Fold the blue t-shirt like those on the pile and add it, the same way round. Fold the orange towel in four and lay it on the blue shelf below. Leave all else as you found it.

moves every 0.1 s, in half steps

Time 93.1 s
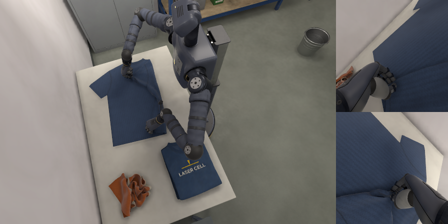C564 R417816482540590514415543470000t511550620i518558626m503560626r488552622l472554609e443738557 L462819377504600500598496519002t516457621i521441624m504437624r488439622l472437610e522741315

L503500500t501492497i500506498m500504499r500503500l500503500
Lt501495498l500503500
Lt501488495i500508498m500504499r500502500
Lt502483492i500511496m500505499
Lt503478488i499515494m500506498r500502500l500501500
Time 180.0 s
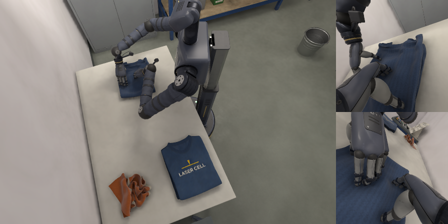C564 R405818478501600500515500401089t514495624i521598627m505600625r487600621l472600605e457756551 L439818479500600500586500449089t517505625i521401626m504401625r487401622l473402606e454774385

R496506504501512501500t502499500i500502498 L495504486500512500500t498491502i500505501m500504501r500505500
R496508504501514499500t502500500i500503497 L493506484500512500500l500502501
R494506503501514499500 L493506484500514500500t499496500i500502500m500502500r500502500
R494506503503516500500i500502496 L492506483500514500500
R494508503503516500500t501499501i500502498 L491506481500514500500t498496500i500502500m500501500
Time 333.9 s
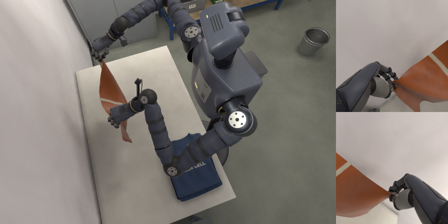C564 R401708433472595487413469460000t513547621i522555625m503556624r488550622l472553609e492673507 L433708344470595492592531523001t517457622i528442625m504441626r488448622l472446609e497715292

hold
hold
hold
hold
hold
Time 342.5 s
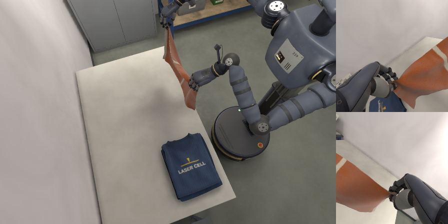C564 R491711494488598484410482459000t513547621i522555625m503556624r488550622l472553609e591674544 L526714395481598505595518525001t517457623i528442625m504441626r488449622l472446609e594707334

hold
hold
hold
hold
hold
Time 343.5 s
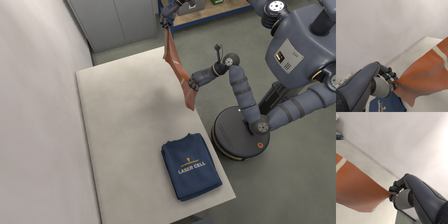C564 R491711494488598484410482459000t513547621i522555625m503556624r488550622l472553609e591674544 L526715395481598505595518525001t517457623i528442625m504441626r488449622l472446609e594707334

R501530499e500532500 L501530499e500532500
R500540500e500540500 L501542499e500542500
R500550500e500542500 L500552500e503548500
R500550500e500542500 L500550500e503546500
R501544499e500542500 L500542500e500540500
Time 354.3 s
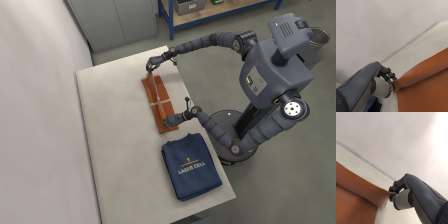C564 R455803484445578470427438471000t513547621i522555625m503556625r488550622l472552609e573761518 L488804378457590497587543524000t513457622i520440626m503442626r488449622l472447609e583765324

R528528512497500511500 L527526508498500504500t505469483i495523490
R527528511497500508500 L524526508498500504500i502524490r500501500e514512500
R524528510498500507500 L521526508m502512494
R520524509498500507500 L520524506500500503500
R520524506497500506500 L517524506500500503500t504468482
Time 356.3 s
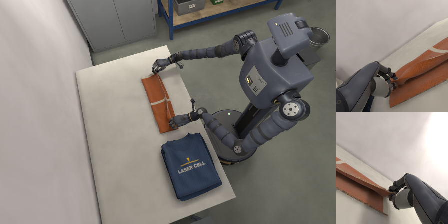C564 R464813487437571467434429474000t513547621i523555626m504557625r488549622l472552609e584776504 L496814381453588496585547524000t517457623i527441626m504442626r488450622l472448609e590771326

R507506502 L503508500
R508506500501500499500 L503510500
R508506500 L504508502
R507506502 L504506502
R506504500 L501504501
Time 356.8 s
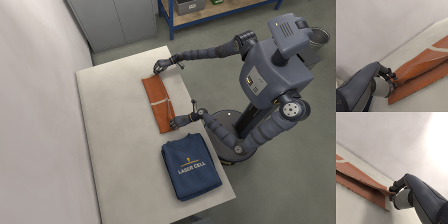C564 R466815488438571468434430473000t513547621i523555626m504557625r488549622l472552609e586777504 L497816381453588496585547524000t517457623i527441626m504442626r488450622l472448609e591772326

R504500502500500497500 L501502501
L504500502
R503498500501500499500t505519491i497484493m500492497r500502500l500502500 Lt501477488i493518492m501510495r500498500l500498501
Rt503501500i498496498m500498499r500507500l500506500 L503500500501500499500t499494497i494509496m500503497r500494500l500493501
R503500500501500499500t502488503i499504499m500503500r500511500l500509500 Lt499509501i496500499m500498499r500489500l500491500
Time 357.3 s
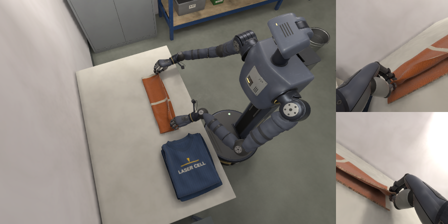C564 R466815488439572468433431473000t512547621i521556626m503557625r488552622l472554609e586776505 L497816382453588496585547524001t515457623i523441626m504442626r488447622l472445610e591772326

R501498501t503487503m501502500r500508500l500506500 L501498499t500509502i498500499r500493500
R501498501500500497500t503482503i499508500m501506500r500508500l501507500 L503498500500500497500t501514502i499494500m500493500r500491500l500491500
R503498500t501491501i500505500m500504500r500504500 L503498500t500508501i499495500m500496500r500496500l500495500
R503496500501500499500t500494500i500506500m500506500r500506500l500508500 L501496501500500497500t500507500i500493500m500494500r500493500l500493500
R503496500501500499500i500503500m500503500l500505500 L503496500t500502500i500497500m500498500r500497500l500497500
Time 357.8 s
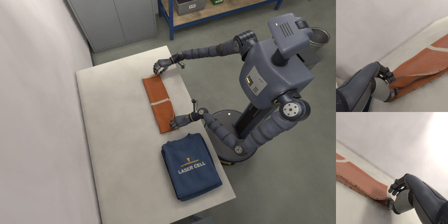C564 R467815488440574469431433473020t515529624i521564625m504564625r488564622l473565609e587775507 L498816382455589496586545524021t515472625i521435625m504436625r488435622l472434609e591772326

R504496502500502497500t500497500i500504500m500504500r500504500l500505500 L506496503503500497500t500503500i500496500m500496500r500496500l500495500
R507498502t500497500i500504500m500504500r500504500l500504500e508490514 L508496503502498496500t500503500i500497500m500497500r500497500
R511496503m500503500e510490516 L511494503t500503500m500497500r500497500l500497500e496496496
R513496507500502497500t500497500i500502500m500503500r500503500l500503500e512492513 L514494503500500497500t500503500i500498500m500497500r500497500l500497500
R515494507 L515492505500500494500l500498500
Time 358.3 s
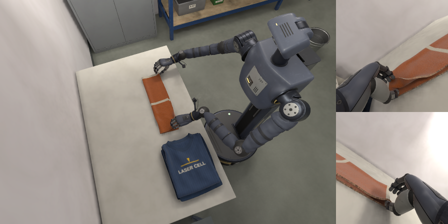C564 R469814489441575470430434473029t515525624i521569625m504569625r488570622l472572609e589773510 L500814383457590497587542525030t515476624i521431625m504430625r487430622l472428609e591771325

R517494506502500496500t500497500i500502500m500502500r500502500l500502500 L520492506500498494500t500502500i500498500m500498500r500498500l500498500
R515494507502498496500 L521490508500500494500
R514492509502496496500t500498500i500502500m500502500r500502500l500502500 L521488505t500502500i500498500m500499500r500499500l500499500
R513490507504494493500 L520486503500500497500
R510488504506492492500t500498500i500502500m500502500r500502500l500502500 L521486505500500494500m500499500r500499500l500499500
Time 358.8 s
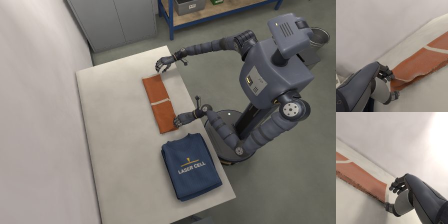C564 R473812491445578470427438470035t515522624i521572625m504572625r488573622l472575609e592768516 L506812384461592497589538525035t515478624i521428625m504428625r487428622l472426609e592772324

R508484506507490493500 L520482503500502494500t500501500i500499500
R507478504509488492500t500498500i500502500m500502500r500502500l500502500 L521476502499504496500t500501500i500499500m500498500r500498500l500498500
R506472503510486490500t500498500 L523472498499504496500m500499500
R506466503510484490500t500497500i500502500m500502500r500502500l500502500 L523470498499504496500t500501500i500499500m500499500
R504462504509482489500t500498500e475432540 L524466496499504496500e498488483
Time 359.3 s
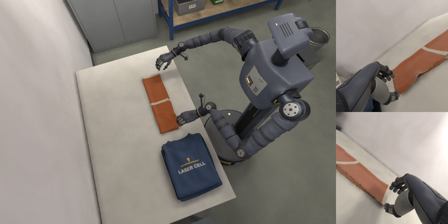C564 R476806492456585471427447457040t515519624i521574625m504575625r488575622l472577609e588755526 L512805384465594497591534522038t515479624i521427625m504427625r487426622l472424609e593771321

R504458504510482488500t500498500i500503500m500502500r500502500l500502500e471426539 L526464495499504496500t500501500i500499500m500499500l500499500e498486480
R503456503512482489500i500502500l500502500e472428532 L528462495499504496500e499488482
R503456503510484490500e477436525 L527462494499502496500
R501472501e486460514 L517476495499502496500
R500490500501498499500
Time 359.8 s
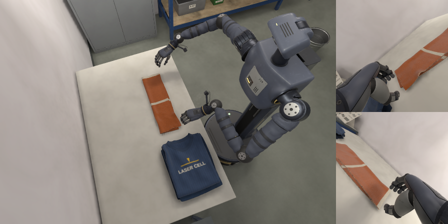C564 R477796493467591473430458443044t515517624i521577625m504577625r488577622l472579609e582738534 L519796383469595497593531519039t515480624i521426625m504426625r487426622l472423609e592768316

R500500500
hold
hold
hold
R496492498503494500500t500499500 L499486496
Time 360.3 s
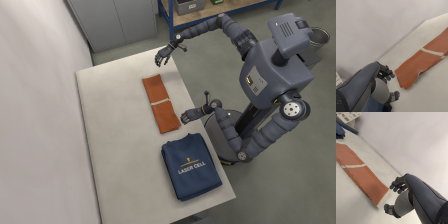C564 R477795493468591473430458442044t515517624i521577625m504577625r488577622l472579609e582738534 L519796383469595497593531519039t515480624i521426625m504426625r487426622l472423609e592768316

R492484497504488499500i500501500m500501500r500501500l500501500 L497474491
R487480495504484499500 L498466486500502497500
R486478494504482499500t500499500m500501500r500501500 L498462483
R483474494507480499500r500501500 L498458483500502497500
R483474494509478497500t500498500i500501500m500501500r500501500l500501500 L498456480
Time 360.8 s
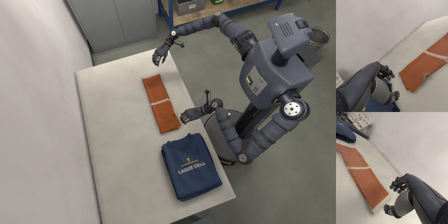C564 R473790492473593474441463429047t515516624i521578625m504578625r488578622l472580609e575734533 L518785379471596498594529518039t515480624i521426625m504426625r487426622l472423609e591765313

R483472494509476497500 L498452477497502497500e485474481
R482470492507474499500i500501500m500501500r500501500l500501500 L496450476499502496500e485470478
R479470492507474499500m500501500r500501500l500501500 L495446472499502496500
R479472492510474499500t500499500i500502500m500501500r500502500l500502500 L496448470
R479472492510472499500m500501500 L496448470500504497500
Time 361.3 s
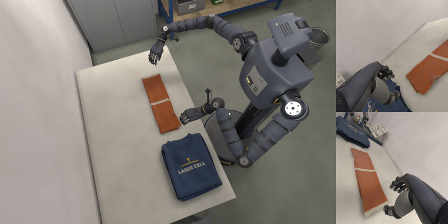C564 R468782490481595476460470413050t515514624i521580625m504579625r488580622l472582609e563733529 L517771372474596497595527515039t515480624i521426625m504426625r487426622l472423609e588757308

R479472492508470500500t500498500m500501500 L497446467499504496500
R479476490510470502500m500501500 L495448466499504496500
R479478490508470503500i500501500m500502500r500501500l500501500 L495450466500504497500
R480478491508472503500m500501500 L497450462500504497500e499464470
R482478490507472504500t501499500i500501500m500501500r500501500 L497452462500504497500
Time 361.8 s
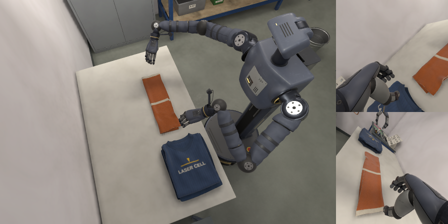C564 R463776488486597479487477404053t515513624i521581625m504581625r487581622l472584609e548736519 L516757362477597497597523511039t515480624i521426625m504426625r487426622l472423609e587749301

R483480488508472506500r500501500 L495454460500504497500
R483482488508472506500t500499500i500501500m500501500r500501500l500501500 L495456460502506496500
R483484488507472507500t500499500r500501500 L498460460502506496500
R485486487506474506500t500499500i500501500m500501500r500501500 L498462460500504497500
R488486487506476506500 L498464463500504497500
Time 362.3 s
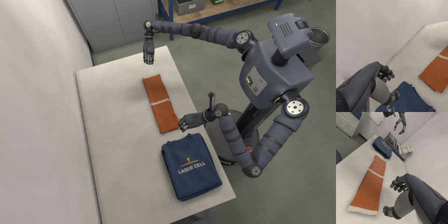C564 R459772485485597481514483402055t515512624i521582625m504582625r487583621l472585609e536733508 L516746351480598499598520507039t515480624i521426625m504426625r487426622l472423609e589742294

R489488488506478506500t500499500i500501500m500501500r500501500l501501500 L498468463500504497500
R490492490506480506500 L498472466500504497500
R492492491504482504500t500499500m500501500r500501500 L498474469500504497500
R492494491504484504500 L498478474
R492496494503486503500 L498484477500502500500
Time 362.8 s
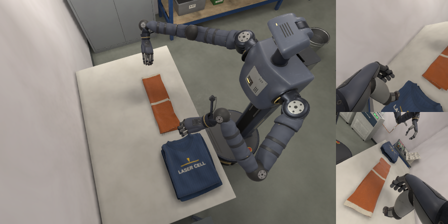C564 R456770482484597482531488406057t515511624i521583625m504583625r487584621l473586609e529728499 L515739343482598500598518504039t515480624i521426625m504426625r487426622l472423609e592737290

L500490486
hold
hold
hold
hold
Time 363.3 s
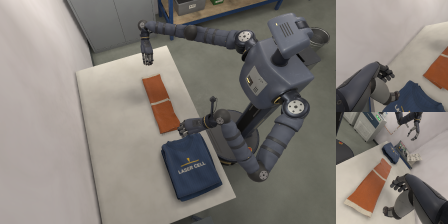C564 R456769482484597482533488406057t515511624i521583625m504583625r487584621l473586609e527726497 L515738342482598500598518503039t515480624i521426625m504426625r487426622l472423609e593736289

hold
L499502499
hold
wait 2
R500502500 L500504500
R501510499e501510501 L500512500e500506497
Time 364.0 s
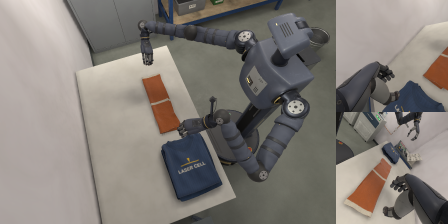C564 R456770482484597482533488406057t515511624i521583625m504583625r487584621l473586609e527726497 L515739342482598500598518503039t515480624i521426625m504426625r487426622l472423609e593736289

R501522499e500524503 L501524499e500518497
R500536500e500536500 L500536500e499534499
R499546499e499542499 L500546500e500544500
R499554499e500546497 L500554500e503548500
R500548500e499544499 L500548500e501546501
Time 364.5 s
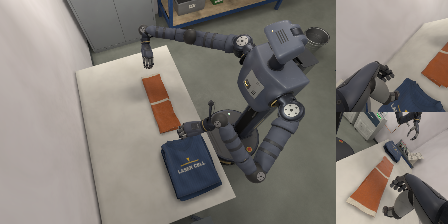C564 R456781482484597482533488406057t515511624i521583625m504583625r487584621l473586609e527736497 L515750342482598500598518503039t515480624i521426625m504426625r487426622l472423609e593746288

R500540500e500540500 L500540500e499542501
R500542500e500542500 L501542499e499542501
R501544501e500544500 L501544499e500542500
R500542500e500542500 L500542500e499540501
R500538500e500540500 L500540500e499540501
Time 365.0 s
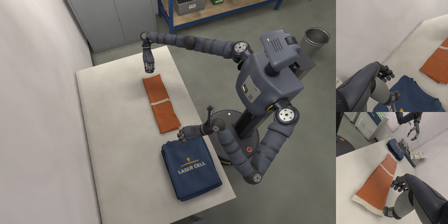C564 R456793482484597482533488406057t515511624i521583625m504583625r487584621l473586609e527748497 L515762342482598500598518503039t515480624i521426625m504426625r487426622l472423609e593758288

R500538500e500540500 L501538501e499540501
R500540500e500540500 L501540501e499540501
R500540500e500542500 L500540500e499540501
R500540500e501542501 L500540500e499540501
R501540499e501542501 L501540499e499540501
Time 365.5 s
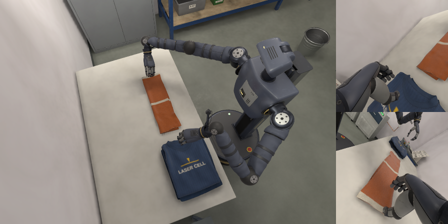C564 R455804482484597482533488406057t515511624i521583625m504583625r487584621l473586609e527759497 L515773342482598500598518503039t515480624i521426625m504426625r487426622l472423609e593769289

R501534501e501540501 L501536499e497538500
R501524501e500534503 L500524500e494530500
R500510500 L500510500e496514501
hold
hold
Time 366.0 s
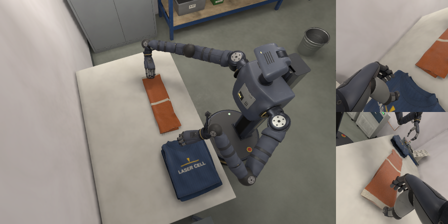C564 R455809482484597482533488406057t515511624i521583625m504583625r487584621l473586609e527765497 L515778342482598500598518503039t515480624i521426625m504426625r487426622l472423609e593775289

hold
hold
R500508497
R501512499
R501516499501498501500
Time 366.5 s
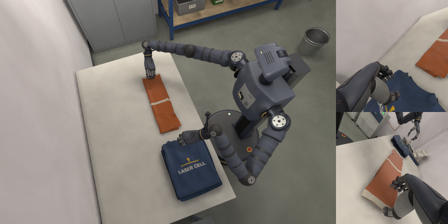C564 R456810482484597482533488406057t515511624i521583625m504583625r487584621l473586609e527766497 L515778342482598500598518503039t515480624i521426625m504426625r487426622l472423609e593775289

R500520497
R500522497
R500522497
R500520497
R500520497
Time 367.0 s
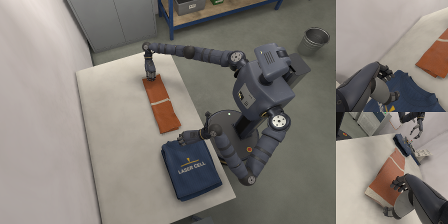C564 R456816481484597482534489407057t515511624i521583625m504583625r487584621l473586609e527768496 L515778342482598500598518503039t515480624i521426625m504426625r487426622l472423609e593775289

R501518499
R501514499
hold
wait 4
R500502500
hold
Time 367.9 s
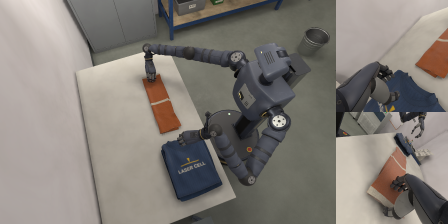C564 R456819481484597483534489407057t515510624i521583625m504583625r487584621l473586609e527769495 L515778342482598500598518503039t515480624i521426625m504426625r487426622l472423609e593775289

hold
hold
R500504500
R500506500
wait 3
R500508500t500499501i500501501
hold
hold
R499508499i499500500
Rt500502500m500499500r500495500l500495500
R500508497t501513498i500494499m500496499
R502508496t501525496i500487499m500493499
